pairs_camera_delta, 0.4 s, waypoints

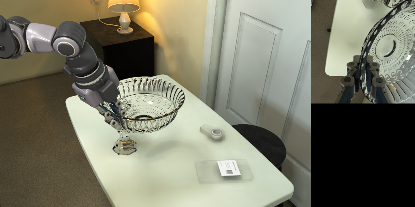R -87 37 735, 26 63 73, 63 -68 36, 7. Camera 1344, 0 -84 -55

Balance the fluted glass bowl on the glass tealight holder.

position x=-47 y=-45 z=+69 rotation rx=+1.3 ry=+2.0 rz=+0.7 grip=-7
